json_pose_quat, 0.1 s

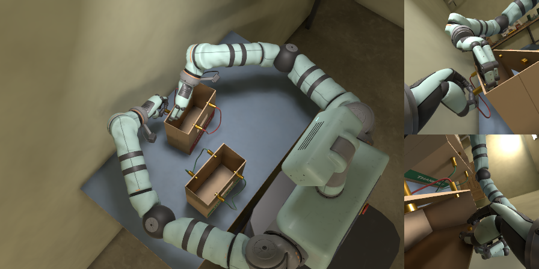R 576 6 173, 25 31 -92, -36 91 21, 28, tips 17 23 104, 18 60 106, 6 67 106. L 614 14 161, -15 -41 -90, -23 90 -38, 0, tips 13 -35 89, 16 -42 91, 5 -38 53. Base. Camera 172 406 1310, 23 -31 -92, -80 -60 0
{"right": {"position": [0.576, 0.006, 0.173], "rotation": [0.151, -0.166, 0.965, 0.135], "gripper": 0.028, "thumb": [0.017, 0.023, 0.104], "index": [0.018, 0.060, 0.106], "middle": [0.006, 0.067, 0.106]}, "left": {"position": [0.614, 0.014, 0.161], "rotation": [0.096, 0.099, -0.969, 0.203], "gripper": 0.000, "thumb": [0.013, -0.035, 0.089], "index": [0.016, -0.042, 0.091], "middle": [0.005, -0.038, 0.053]}, "base": [0.000, 0.000, 0.000]}

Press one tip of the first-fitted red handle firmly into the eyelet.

{"right": {"position": [0.578, 0.005, 0.172], "rotation": [0.156, -0.128, 0.971, 0.129], "gripper": 0.030, "thumb": [0.012, 0.018, 0.104], "index": [0.018, 0.061, 0.106], "middle": [0.003, 0.062, 0.105]}, "left": {"rotation": [0.093, 0.098, -0.970, 0.204], "thumb": [0.016, -0.045, 0.083], "index": [0.019, -0.031, 0.083]}}
